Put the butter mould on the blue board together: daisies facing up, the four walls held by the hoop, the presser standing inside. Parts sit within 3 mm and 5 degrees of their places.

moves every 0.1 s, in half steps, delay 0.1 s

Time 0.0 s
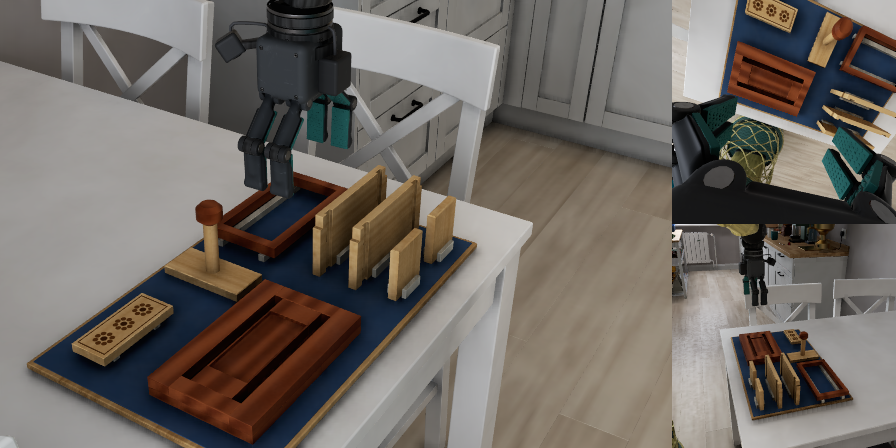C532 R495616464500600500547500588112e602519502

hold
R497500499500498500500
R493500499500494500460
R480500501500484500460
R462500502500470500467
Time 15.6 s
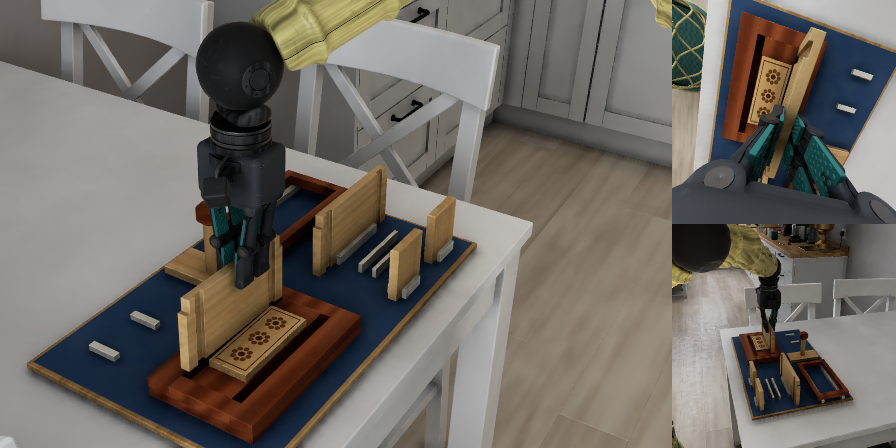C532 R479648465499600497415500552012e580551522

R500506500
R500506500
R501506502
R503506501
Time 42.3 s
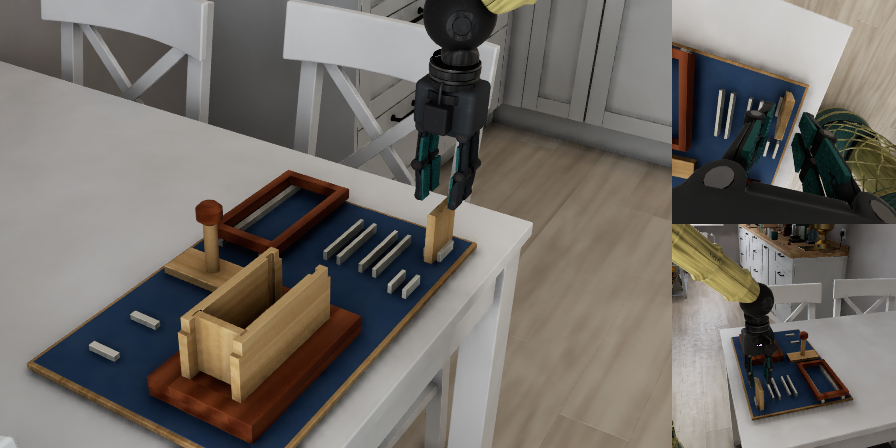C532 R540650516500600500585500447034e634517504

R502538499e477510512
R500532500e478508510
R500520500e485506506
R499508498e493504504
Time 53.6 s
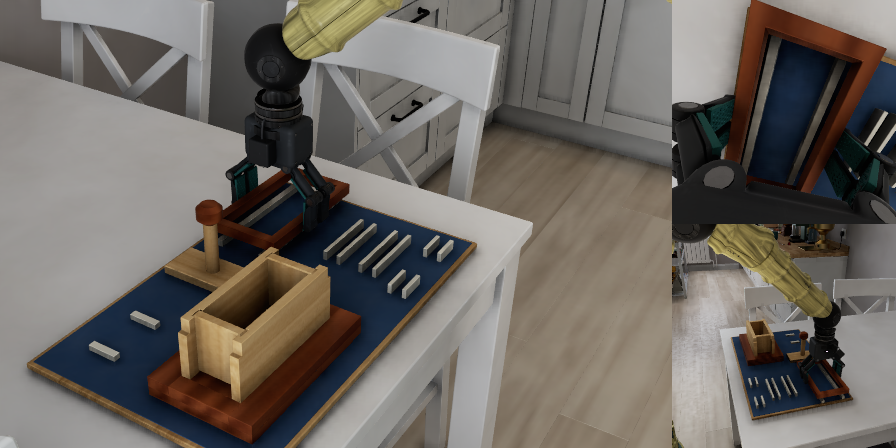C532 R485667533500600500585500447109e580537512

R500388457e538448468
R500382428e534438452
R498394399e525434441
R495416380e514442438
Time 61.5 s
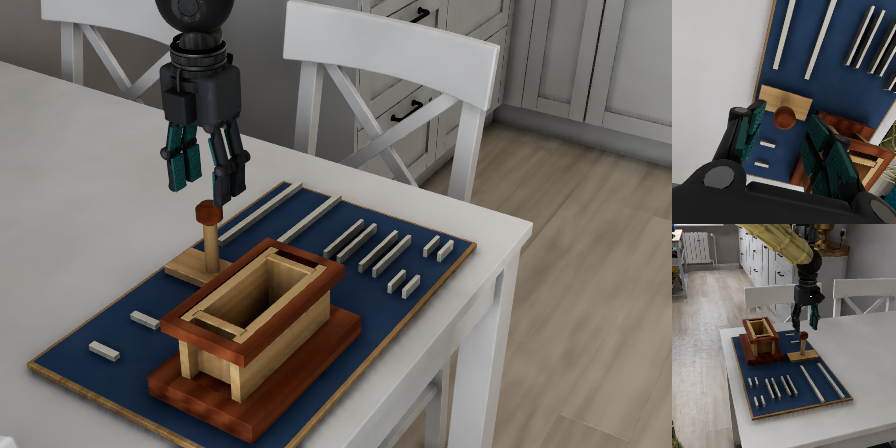C532 R465639499500600500585500447056e571525491

R502528499
R502538499
R500540500
R500536500
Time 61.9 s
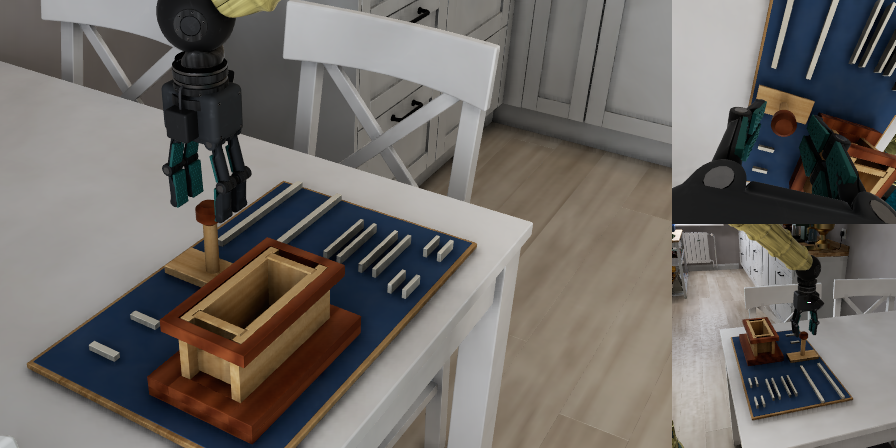C532 R465646499501600500585500447056e569526491

R502524499
R502510499
hold
R500500500500500500468
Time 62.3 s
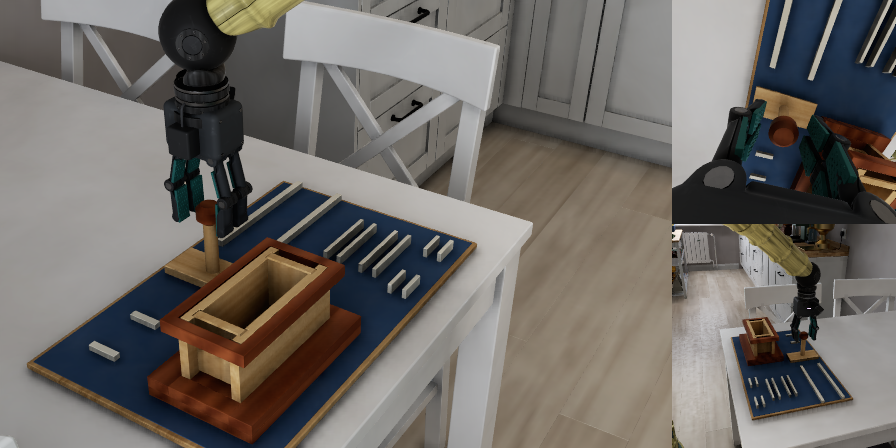C532 R465650499501600500585500447056e567528492

hold
hold
hold
hold
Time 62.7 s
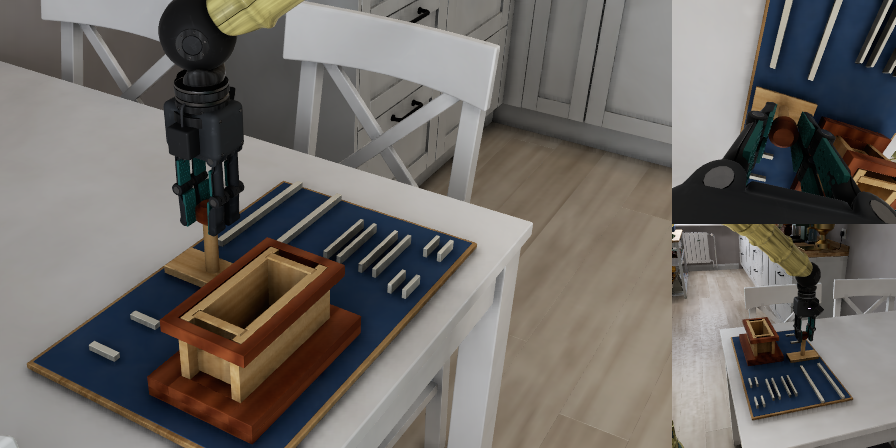C532 R465650499501600500585500447031e567528492

hold
R499498498500500500493
Re503502505
hold
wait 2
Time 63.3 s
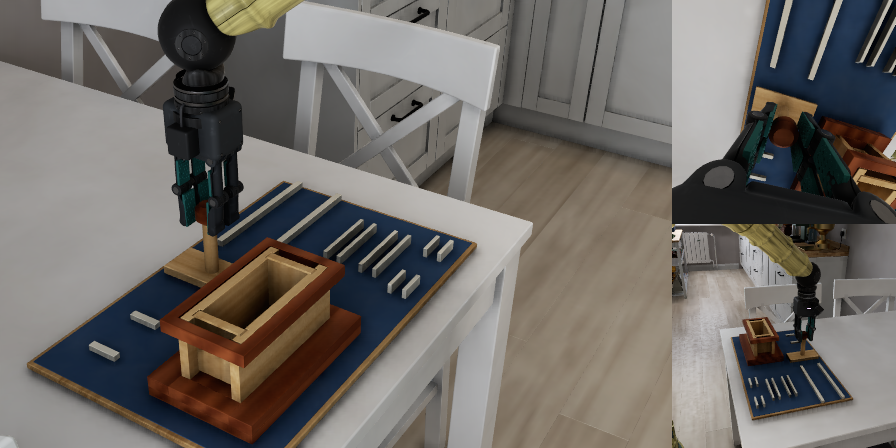C532 R465650499501600500585500447031e567528492

hold
R500490500
R502476499
R501444497500498500500
R503412494500494500500e535472493
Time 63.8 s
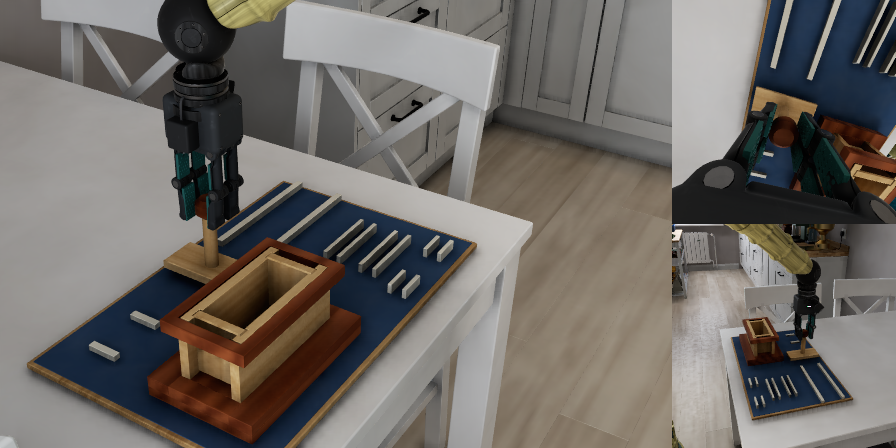C532 R465644499501600500585500448031e569526491

R508390482500482500500e547468495
R514388467500468500500e551468498
R521410450499448498500e547476502
R525440437499434498500e540488510
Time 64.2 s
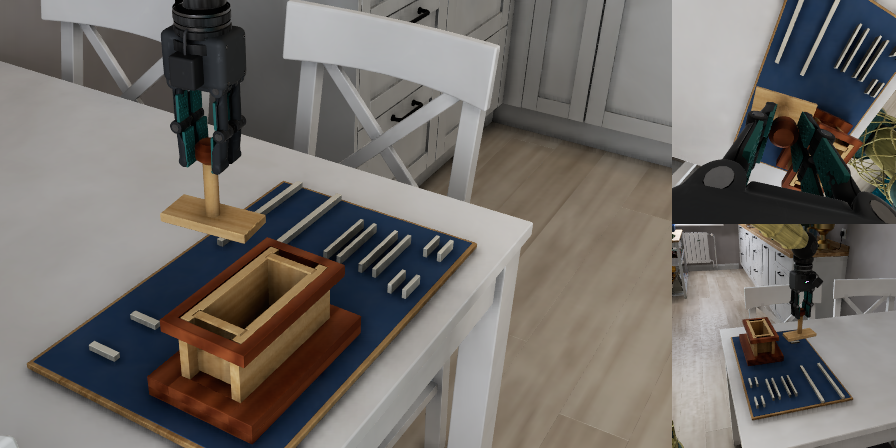C532 R468622492501600500595500470031e580519491

R528472430499426498500e530498518
R529490428501424497500e520504521
R530498425501424497500e514508522
R530500425498424496500e511510521
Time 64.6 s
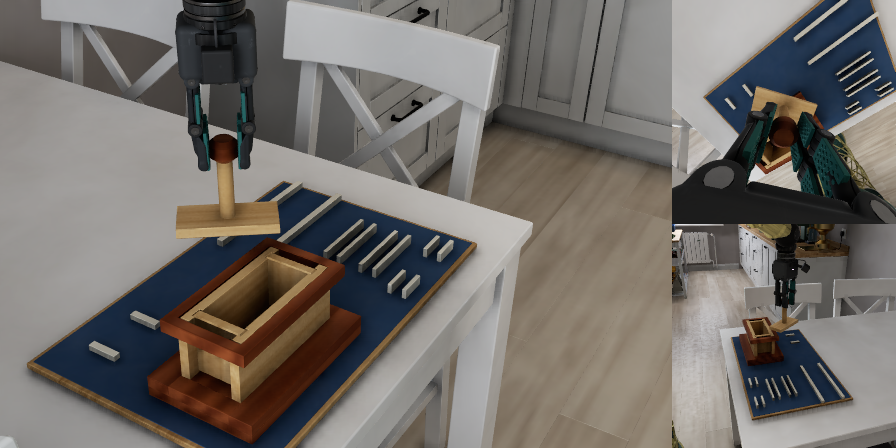C532 R474619479502600502598498518031e585519493

R531500427498422496500e509510520
R528500430501424497500e505512518
R525502437502432499500e501510515
R521504446499444498500e500510513
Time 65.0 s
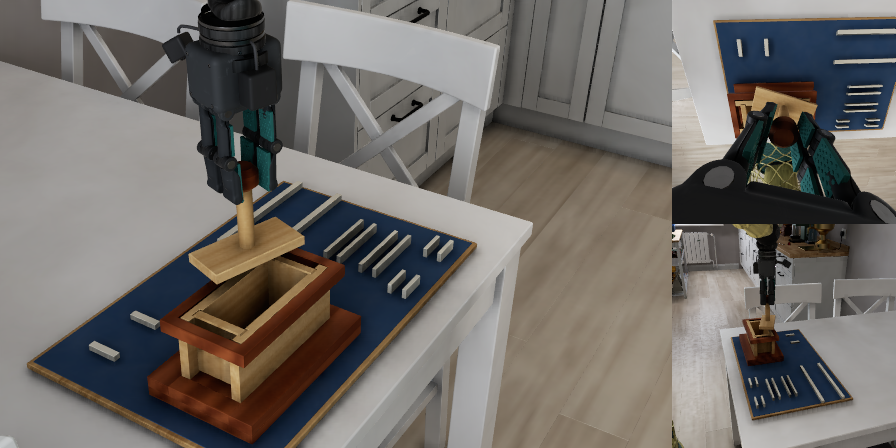C532 R480619463502600503572496569031e587521497

R514510463499462498500e496510509
R509516479499480498500e493510508
R504512491500492500500
R501506497500498500500
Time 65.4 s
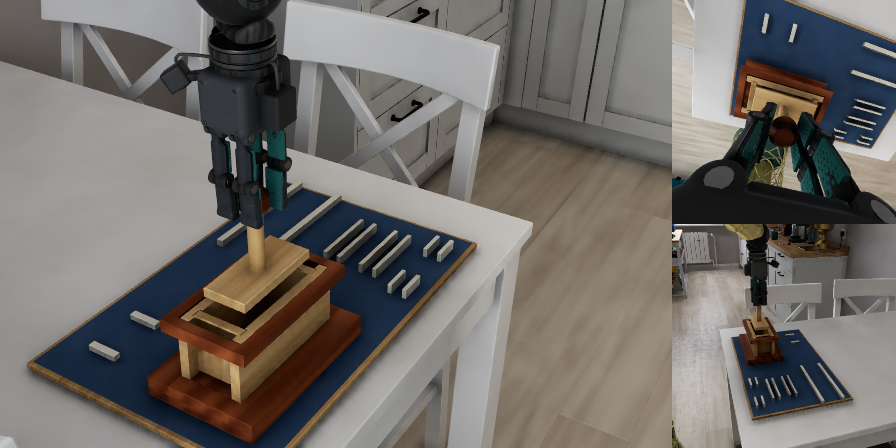C532 R483622456502600504553496585031e586523499

hold
hold
hold
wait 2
R500504500
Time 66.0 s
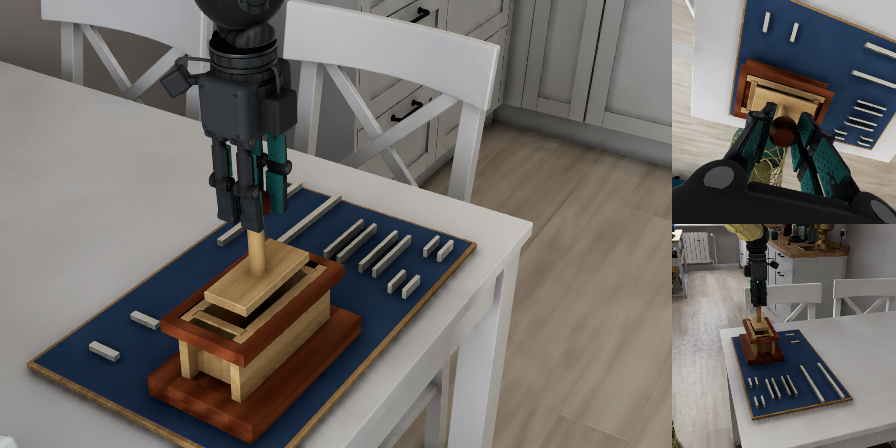C532 R483622456502600504553496585031e586523499

R498510501
R498512501
R499510498
R499508498
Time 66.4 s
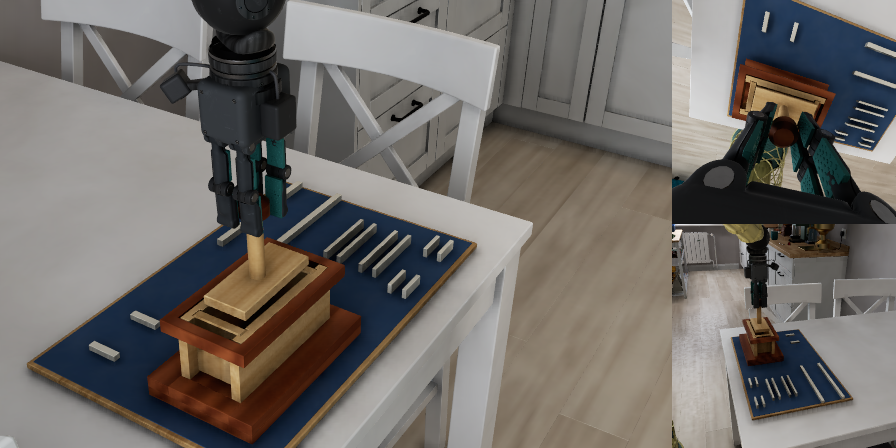C532 R483624457503600504553496585031e585523499

R500506500
R499504498
R498502496
R498504496
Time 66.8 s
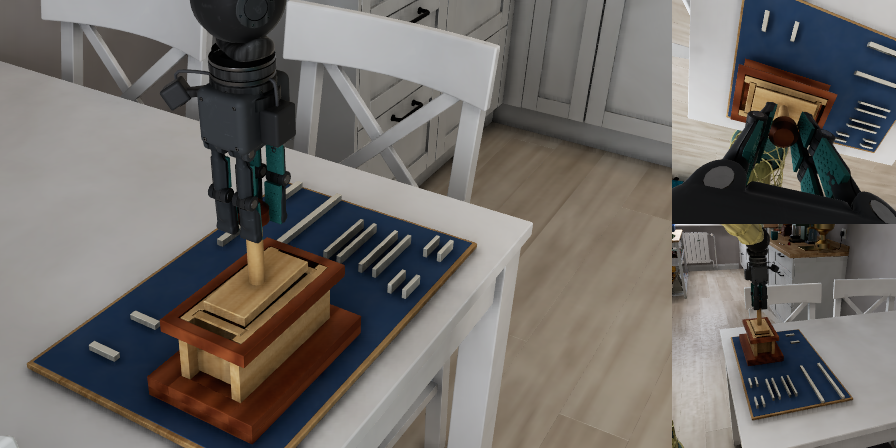C532 R482625456502600503553496585031e584523499

R499508498
R503516501498500501500
R504526503496500502500
R503536505496500502500e497518520
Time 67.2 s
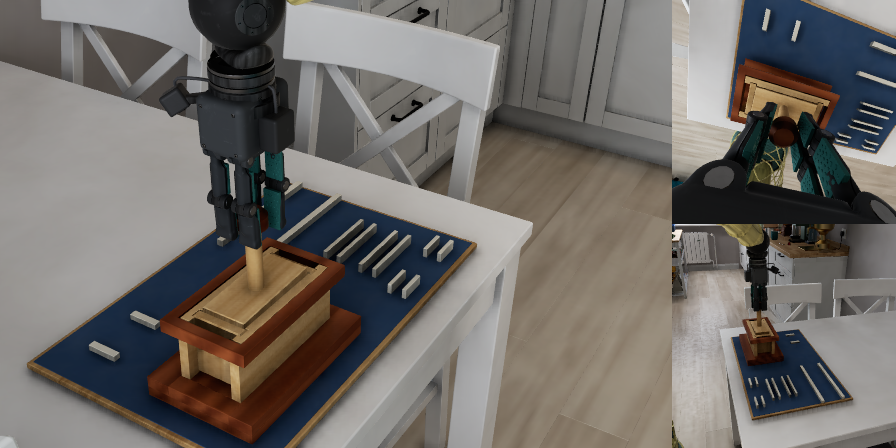C532 R482627456502600503553496585031e584524499

R503544505496500502500e493522520
R501544502e489516513
R500540500
R500530500
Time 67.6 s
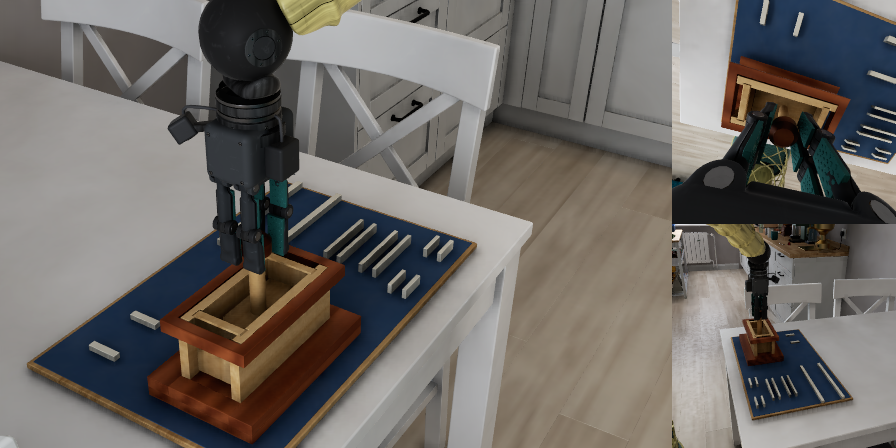C532 R483637457501600501553499585031e581528503

R500520500
R500512500
hold
R499502498
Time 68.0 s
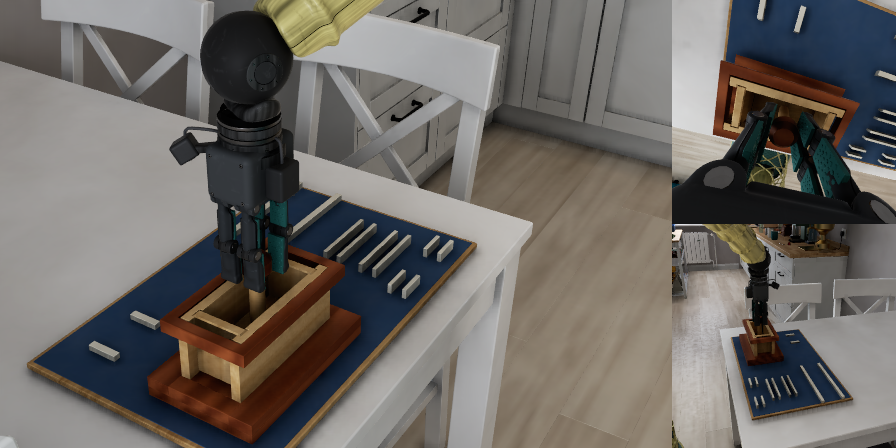C532 R483642457501600501553499585031e580529503

hold
hold
R500500500500500500521
hold
hold
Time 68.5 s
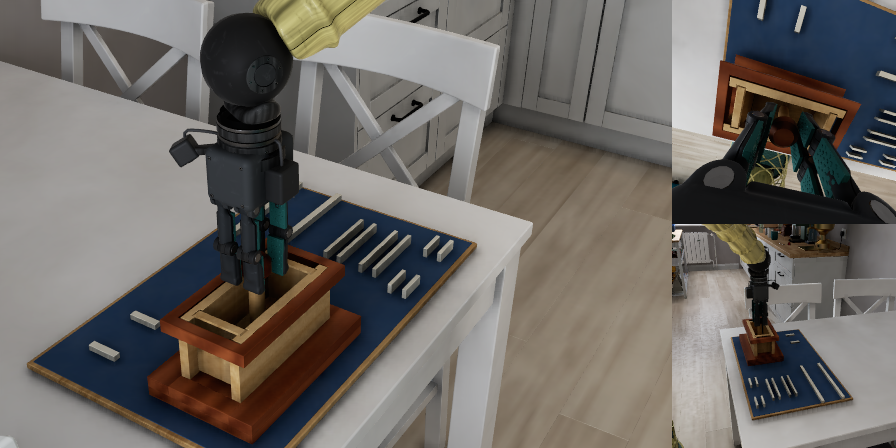C532 R483642457501600501553499585031e580529503

hold
hold
hold
R502494499
R502486499
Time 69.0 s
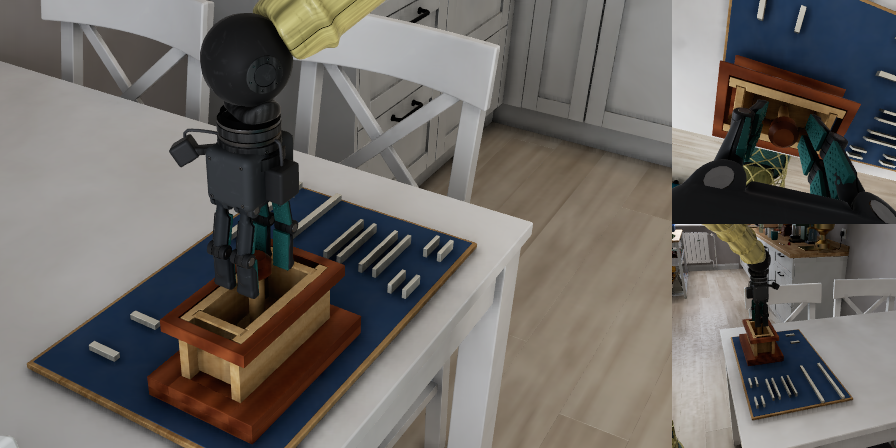C532 R483641457501600501553499585052e580529503

R500464500e517494502
R499440498e525488500
R499420498e532480496
R502412499e533478494
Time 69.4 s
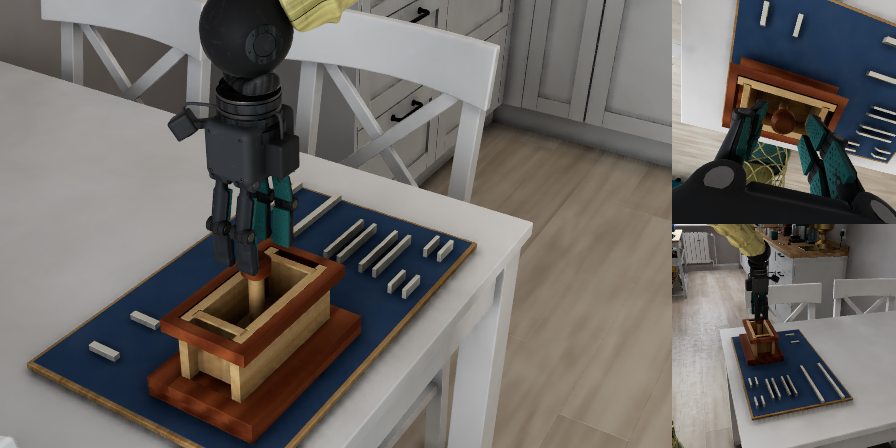C532 R483630457501600501553499585052e585526502

R502420499e528480494
R500432500e521484493
R499456498
R499478498
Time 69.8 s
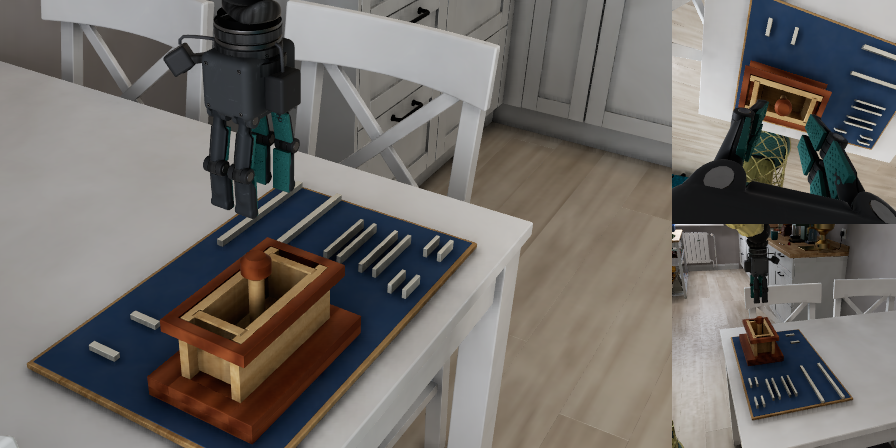C532 R483615457501600501553499585052e590522501

R499492498
R500498500
R500500500
hold
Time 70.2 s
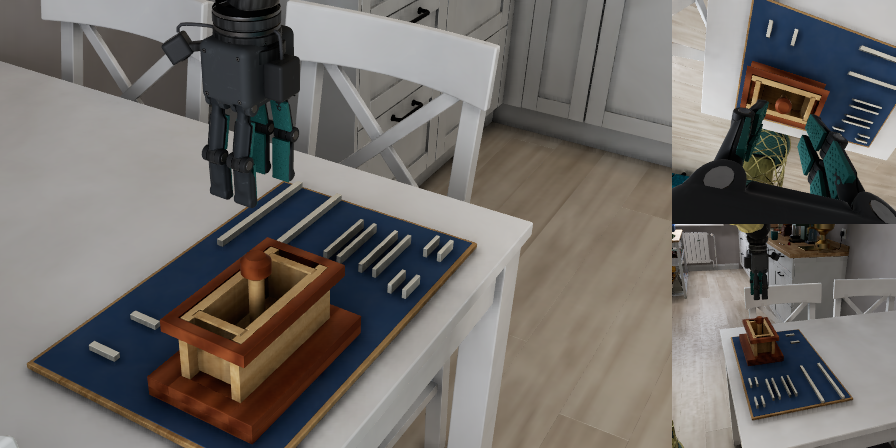C532 R483614457501600501553499585052e590522501

hold
hold
hold
hold
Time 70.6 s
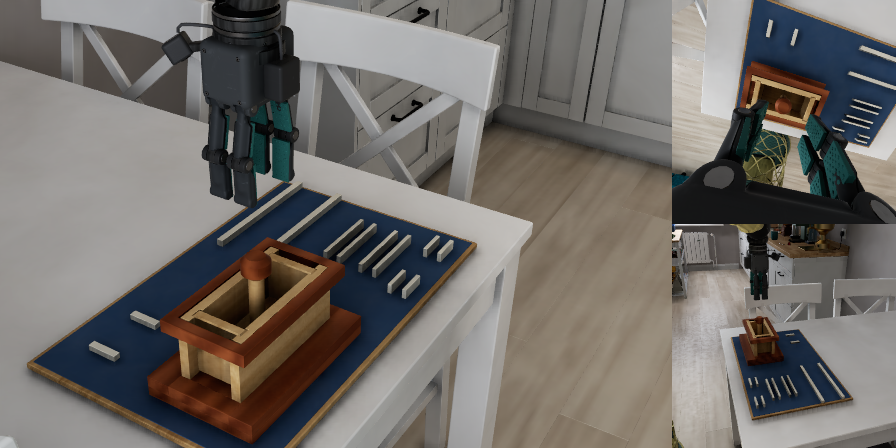C532 R483614457501600501553499585052e590522501

hold
hold
hold
hold
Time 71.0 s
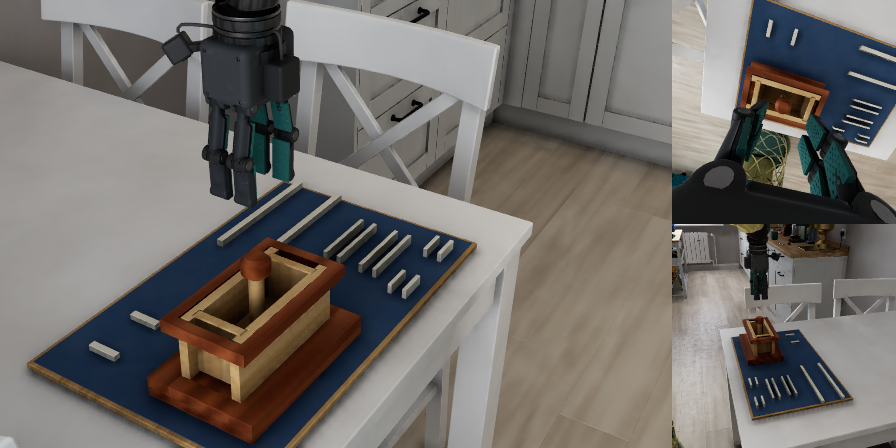C532 R483614457501600501553499585052e590522501

done
